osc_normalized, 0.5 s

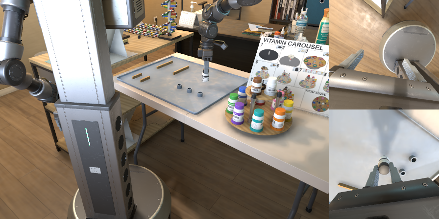R 395 -413 820, 0 0 -100, -99 -11 0, 29. L 95 248 584, 8 -3 -100, -13 -99 2, 110. Base. Camera -934 -457 1373, 84 17 -51, 18 -98 -3

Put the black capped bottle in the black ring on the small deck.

[-0.460, -0.413, 0.354, 0.000, 0.000, 0.000, 0.59, 0.000, 0.000, 0.000, 0.000, 0.000, 0.000, -1.00, 0.000, 0.000, 0.000]
